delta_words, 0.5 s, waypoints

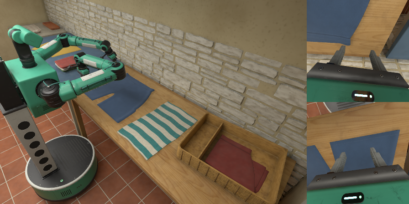R -524 801 1254, -3 100 -4, -70 0 72, 66. L -323 791 1572, 31 92 22, -58 0 82, 67. Base. Camera 915, 2 62 79, 100 -4 0

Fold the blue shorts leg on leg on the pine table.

R left 71 down 33 away 77 tipaway 2 tipright 1 close 4 L right 63 down 39 near 8 tipaway 3 cw 3 tipright 5 close 7 B500500500
